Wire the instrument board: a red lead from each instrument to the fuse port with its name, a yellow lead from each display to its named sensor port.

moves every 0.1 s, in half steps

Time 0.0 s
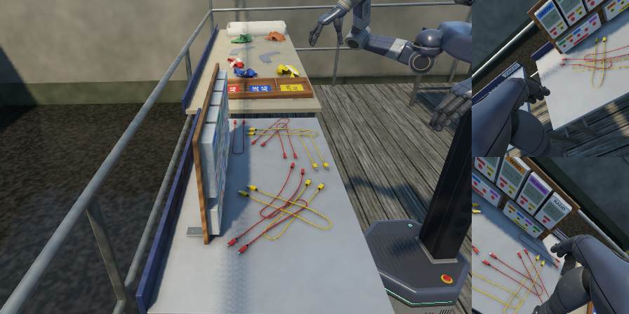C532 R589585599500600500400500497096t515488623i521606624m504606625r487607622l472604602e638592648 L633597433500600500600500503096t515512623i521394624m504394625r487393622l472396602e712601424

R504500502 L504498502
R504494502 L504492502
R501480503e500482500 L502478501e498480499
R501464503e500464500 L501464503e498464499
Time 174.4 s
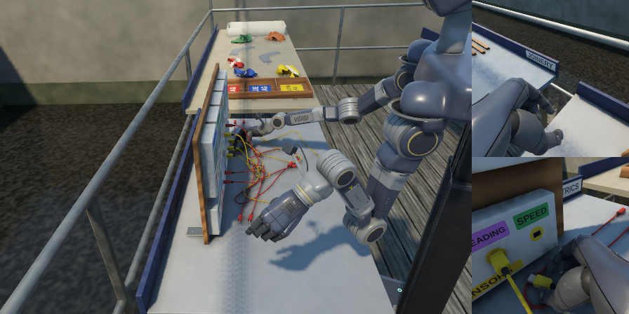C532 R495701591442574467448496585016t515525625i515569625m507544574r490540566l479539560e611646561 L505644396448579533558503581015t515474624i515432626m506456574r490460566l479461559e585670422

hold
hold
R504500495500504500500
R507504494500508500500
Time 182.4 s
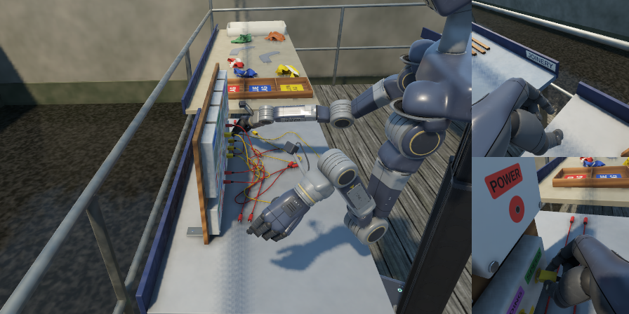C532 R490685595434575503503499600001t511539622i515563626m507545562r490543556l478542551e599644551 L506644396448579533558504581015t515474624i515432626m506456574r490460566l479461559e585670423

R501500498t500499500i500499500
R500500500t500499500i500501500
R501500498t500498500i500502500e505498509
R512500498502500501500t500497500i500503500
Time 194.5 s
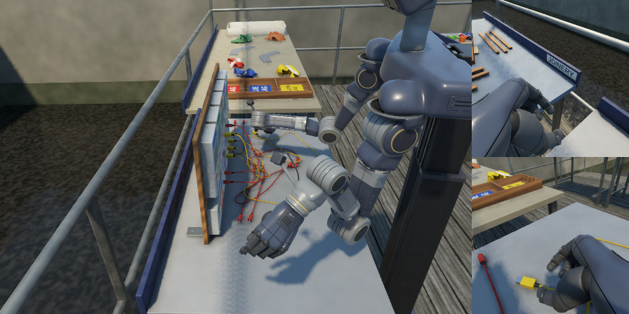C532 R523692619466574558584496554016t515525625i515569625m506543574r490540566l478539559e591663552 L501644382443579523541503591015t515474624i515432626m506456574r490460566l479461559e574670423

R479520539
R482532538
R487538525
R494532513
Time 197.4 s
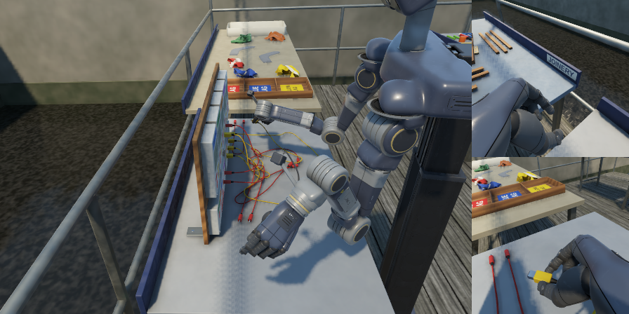C532 R518677612453575547569497573003t518533624i516560626m507544564r490541557l478541552e594664553 L501644382443579523541503591015t515474624i515432626m506456574r490460566l479461559e574670423

R501432422502462501500t501521493i503480492m500501498r500501499
R501436422502462501500t502523491i504478490m500501499
R503438421500462500500t502525490i505476489r500501499
R504438419500462500500r500501499
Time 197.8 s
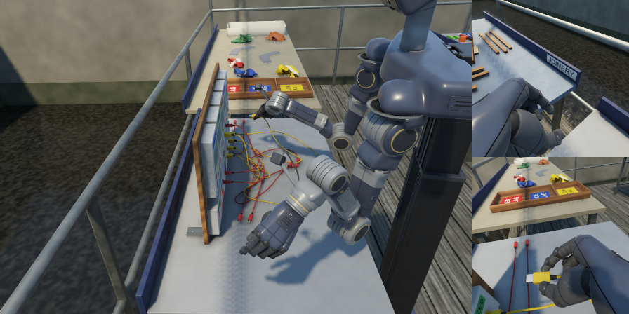C532 R518663594442575532545497589003t515534624i519559625m507545563r490542556l478542551e601667547 L501644382443579523541503591015t515474624i515432626m506456574r490460566l479461559e574670423

R507440418500464500500t506525490i497475488
R512442416500462500500i504477490
R512444416500462500500e509504493
R493456425499466502500e494498508
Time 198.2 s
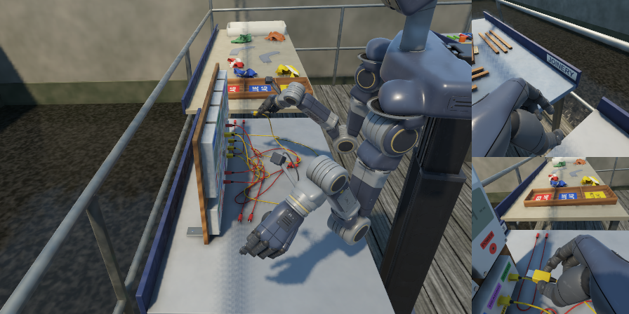C532 R519651575435574515518496598003t519534624i520559626m507545563r490543556l478542551e604669544 L501644382443579523541503591015t515474624i515432626m506456574r490460566l479461559e574670423

R466472438499470502500t502525490i501475489e476492520
R436498462500480500500t502522491i499478490
R420518488t501514495i499486495m500500499r500501499
R428520500t500511497i501490497
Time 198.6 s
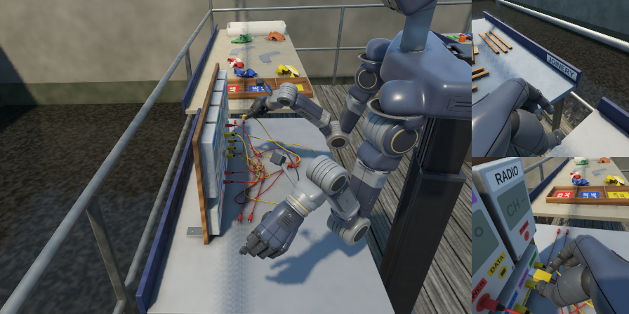C532 R505652568434575507507496600004t520533624i516560625m507545562r490543556l478542551e597666548 L500644382443579523541503591015t515474624i515432626m506456574r490460566l479461559e573670423

R452514501t500514496i502487496
R478506501t501517494i503484494
Rt500514495i502486495
R502500501t500511497i502489496
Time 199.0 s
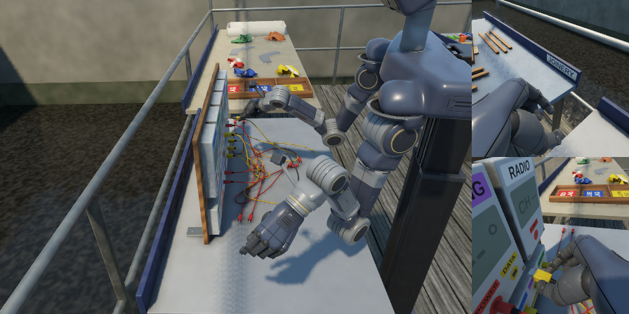C532 R500653568434574507507496600004t520534624i516560625m507545562r490543555l478542551e593665550 L501644382443579523541503591015t515474624i515432626m506456574r490460566l479461559e573670423

hold
hold
Rt499512496m500500501
R503498499
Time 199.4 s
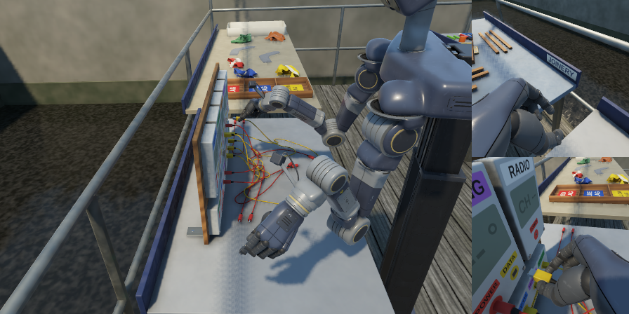C532 R500653568434574507507496600004t519534625i516560625m507545562r490543555l478542551e593665550 L500644382443579523541503591015t515474624i515432626m506456574r490460566l479461559e573670423

hold
hold
hold
hold
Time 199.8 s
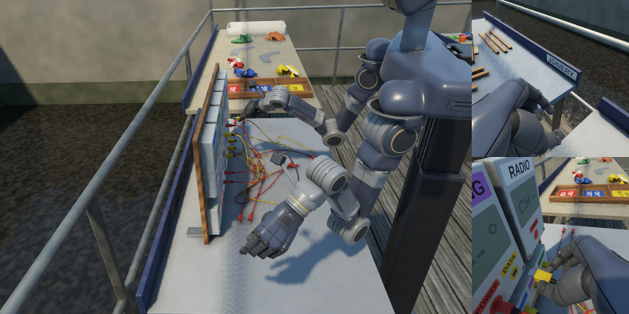C532 R500653568433574507507496600004t519534624i516561625m507545563r490543555l478542551e593665550 L500644382443579523541503591015t515474624i515432626m506456574r490460566l479461559e573670423

hold
hold
R499498502501498498500
R482500501504488491500
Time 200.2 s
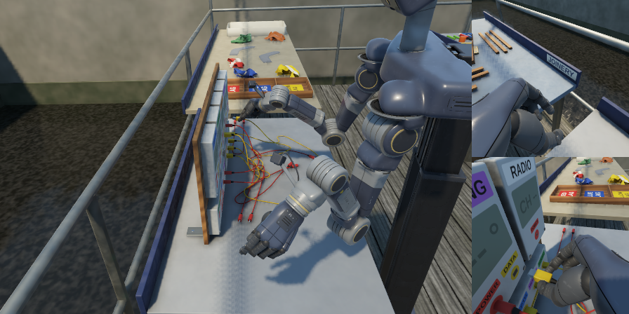C532 R499653568435575507505496600004t519534624i516561625m507545563r490543555l478542551e593664550 L501644382443579523541503591015t515474624i515432626m506456574r490460566l479461559e573670423

R466500503509480484500
R469500502507484488500
R482498501
R488498502
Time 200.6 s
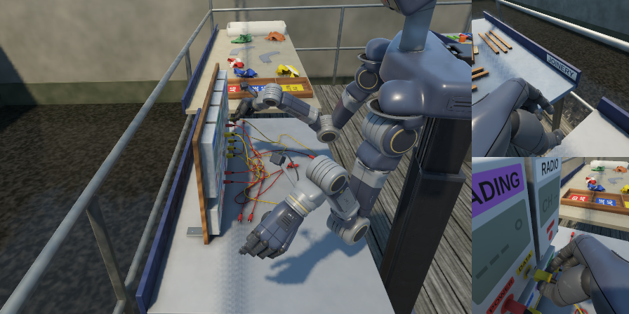C532 R493653569440580504496492600004t519534624i516561625m507545563r490543555l478542551e588661553 L500644382443579523541503591015t515474624i515432626m506456574r490460566l479461559e573670423

R489498500
R494498499t500510497i502487496e494492508
hold
Rt500513496i502485495
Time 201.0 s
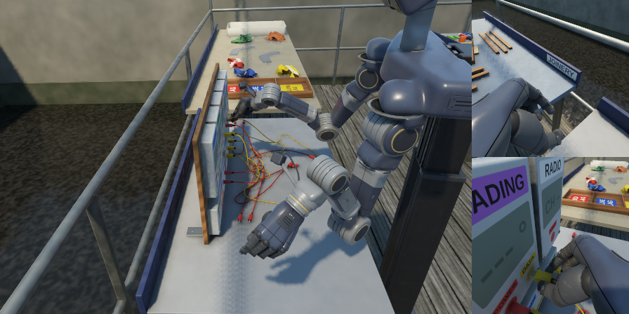C532 R492653569439579504496492600004t518534624i516560625m507545563r490543555l478542551e587660554 L501644382443579523541503591015t515474624i515432626m506456574r490460566l479461559e574670423

Rt501516495i503483494
Rt501522492i504478491r500500501
R497502497498502506500t503532485i507467483
R493502495495504511500t504538480i508462478
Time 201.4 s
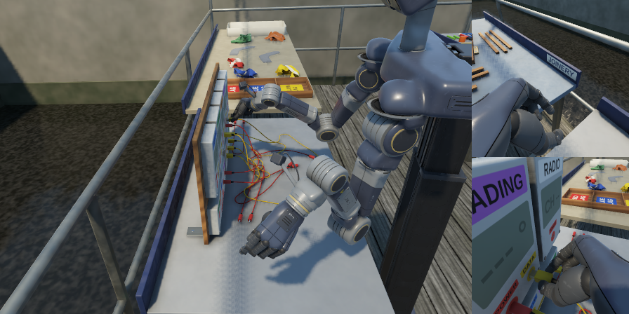C532 R491654569438578504497493600003t518535624i516560625m507545563r490543556l478542551e587660554 L501644382443579523541503591015t515474624i515432626m506456574r490460566l479461559e574670423

R492502494
R489502495i508462477
R485500496i509461477r499500499
R485500494
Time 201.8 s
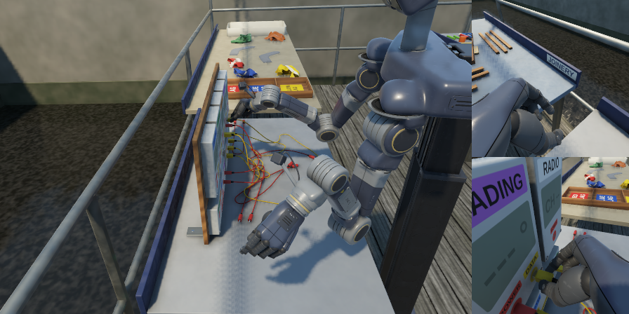C532 R490654568436577504499494600002t517536624i515561625m507545563r490543556l478542551e587661554 L501644382443579523541503591015t515474624i515432626m506456574r490460566l479461559e574670423

R486500492501498503500
R482500490
R480502491
R478502491t504537480i508461478
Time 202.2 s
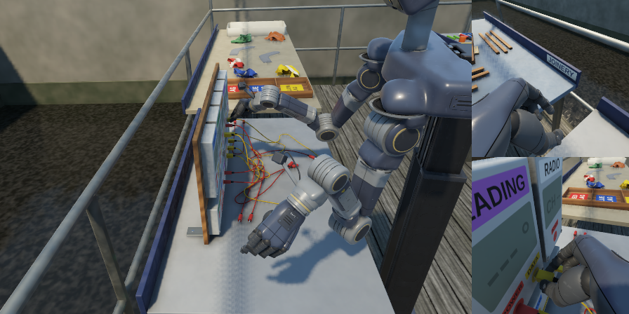C532 R490654568436577505499493600001t516537623i515562625m507545563r489543556l478542551e586660553 L501644382443579523541504591015t515474624i515432626m506456574r490460566l479461559e574670423

R474502489
R474502489
R481500490
hold
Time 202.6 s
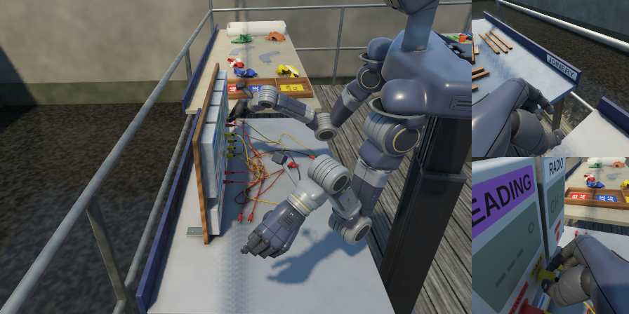C532 R488654568436577505500494600001t513538623i515563626m507545563r489543556l478542551e584659554 L501644382443579523541504591015t515474624i515432626m506456574r490460566l479461559e574670423

hold
hold
R493500495t503519493i504477492
R500500500t501500500i500499500
R500498500t500499500i500501500
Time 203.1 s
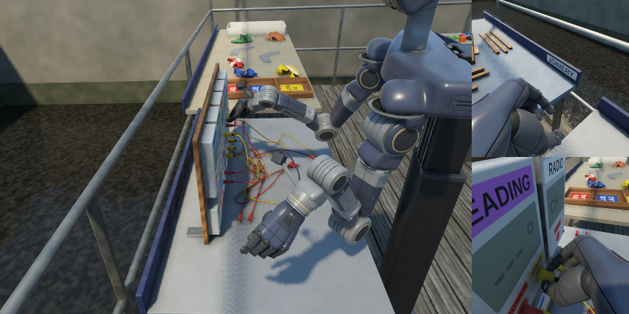C532 R488653568436576504499493600002t513537623i515564626m507545563r489543556l478542551e585660553 L501644382443579523541504591015t515474624i515432626m506456574r490460566l479461559e574670423

R501494498t500498500i500503500
R507480499t500497500i500503500
R520462500t500491500i500505499m500500502r500499502l500499501
R540454498t501491501m500499507r501497503l500500503
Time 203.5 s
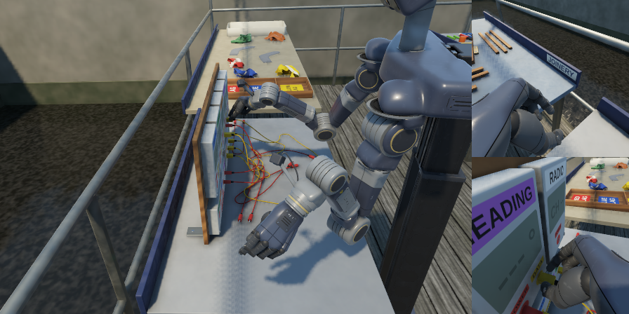C532 R489649568435576504498493600009t513533623i515569626m507545563r490543556l478542551e584659554 L500644382443579523541503591015t515474624i515432626m506456574r490460566l479461559e574670423

R555454498t501493501i500500499m500498508r500499505l500499504e509500510
R562464498t501496501m500499507r500499503
R557474498i500498500m500500502r500501505l501498505
R538488499t501499500m500500502l501498503
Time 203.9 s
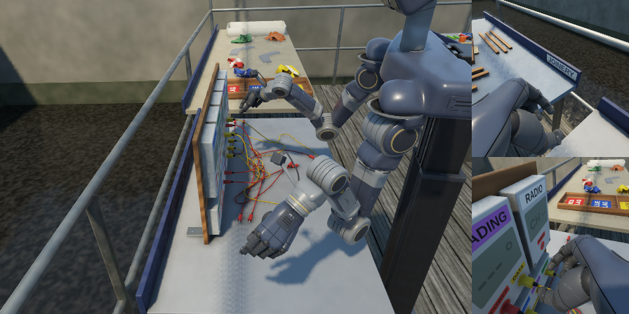C532 R501641567435576504498493600016t514525624i515569625m507543572r490541561l478540556e588661555 L501644382443579523541503591015t515474624i515432626m506456574r490460566l479461559e574670423

Rm500500502l501499503
Rr500500502
Rm499501502l500500501
Rr500499501
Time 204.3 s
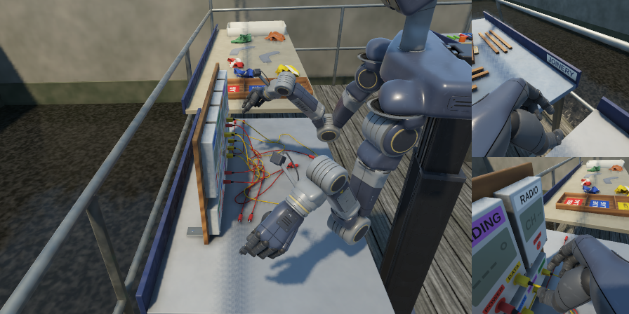C532 R503641567435576504498493600016t515525624i515569625m506543574r490541565l478539559e589661554 L500644382443579523541503591015t515474624i515432626m506456574r490460566l479461559e574670423

Rt500496501i500505501r500499501
Rt500485502i500517502
Rt500472501i500528500
Rt500469498i500529497
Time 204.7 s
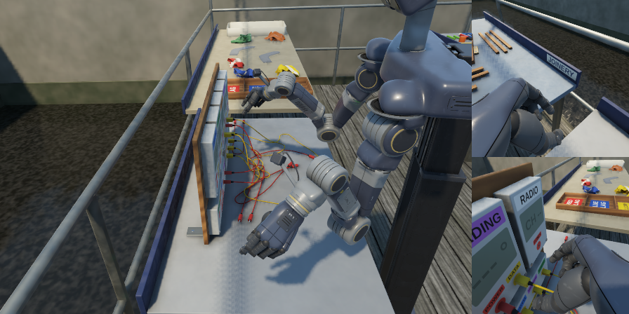C532 R503641567435576504498493600049t515504626i515592627m506544574r490540566l478539559e589661554 L501644382443579523541503591015t515474624i515432626m506456574r490460566l479461559e574670423

Rt500478496
Rt500489497
hold
Ri500501500
hold
R504500502t500509502i500491502
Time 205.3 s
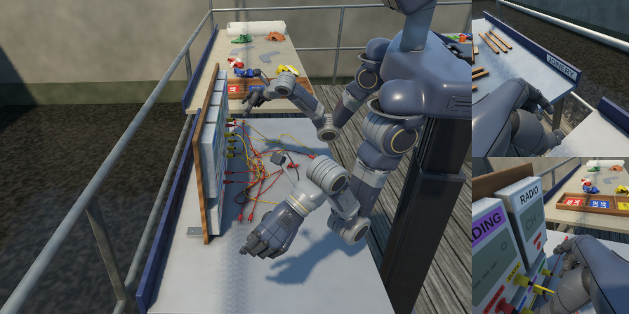C532 R503641567435576504498493600072t515488623i515606624m506544574r490540566l478539559e589661554 L501644382443579523541503591015t515474624i515432626m506456574r490460566l479461559e574670423

R509504508498492499500t500516501i500489502
R514508517498484499500t500515498i500488501
R524514525501476498500t500511494i500489494
R530520532501470498500t500510487i500489489
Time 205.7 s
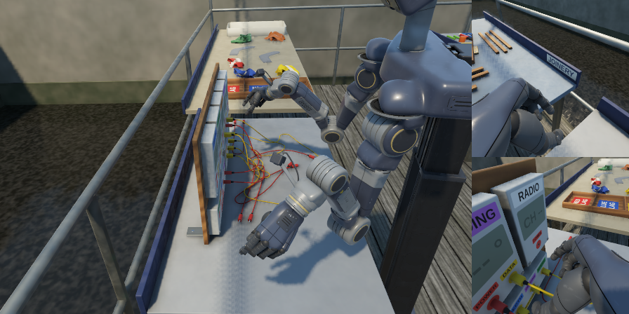C532 R506643570436577496487494599046t515506622i515589625m506544574r490540566l478539559e595664554 L500644382443579523541503591015t515474624i515432626m506456574r490460566l479461559e574670423

R531522535499466497500t501510485i501488483
R531520535499464497500t501512489i501490488
R532520533501464498500t501512494i501490493
R530522530500464500500t501510498i501491499
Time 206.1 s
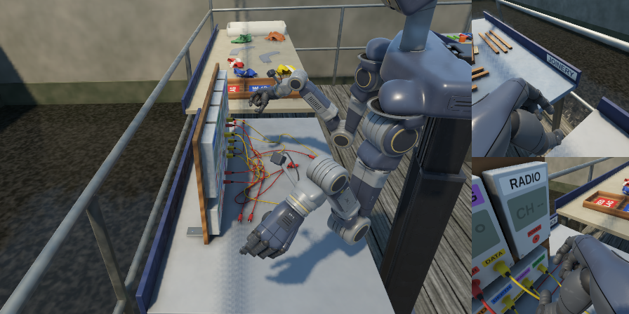C532 R512648577441578480461495592024t516520607i516574608m506544574r490540566l478539559e606667550 L501644382443579523541503591015t515474624i515432626m506456574r490460566l479461559e574670423

R529522528500464500500t501503499i501495500e532504501
R530522526501464498500t501504500i501495500
R529522523501464498500t500497500i501497499m500500499
R526520520501464498500t500506498i502489496m501500497r500500498l501500498
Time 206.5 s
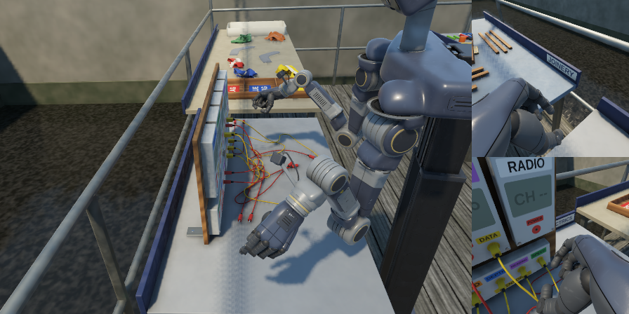C532 R519653583449579465438495578015t517525607i518567608m506544574r490540566l478539559e612667551 L501644382443579523541503591015t515474624i515432626m506456574r490460566l479461559e573670423

R526520515503464499500t500502500i500499500m501500500r500500501l501500500
R526522511503464499500t500503500m500500501r500500501
R527522507501464498500t500504499i500497500m499500500r499500500
R530522506501464498500t501500500i499501500m500500501r499500500l500500501
